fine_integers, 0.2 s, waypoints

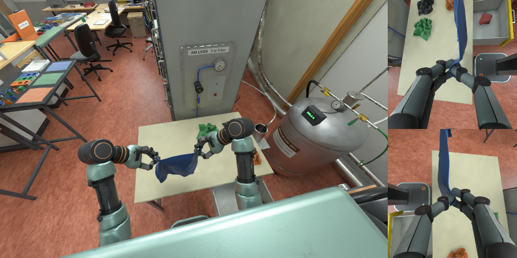R 405 -98 1131, 18 54 -82, 98 -1 21, 0, tips 0 -5 146, 12 6 148, -12 4 146. L 407 97 1132, 17 -54 -82, -98 0 -21, 0, tips 0 4 145, 12 -3 147, -12 -2 147. Base. Head -12 52. Camera 125 -16 1672, 60 -13 -79, -21 -98 0
40476,-9807,113127,-19093,-20154,-7915,0,0,-463,14594,1152,618,14790,-1152,358,14639,40663,9681,113155,18988,-20264,7822,0,0,430,14486,1152,-263,14653,-1152,-212,14745,0,0,0,-2091,9090

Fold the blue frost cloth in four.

40516,-9827,110362,-19077,-20151,-7938,0,0,2139,12982,1152,-1689,13586,-1152,-1474,13639,40676,9600,110386,19007,-20370,7972,0,0,-1875,13121,1151,1498,13667,-1152,1870,13589,10,24,8,-2064,9090
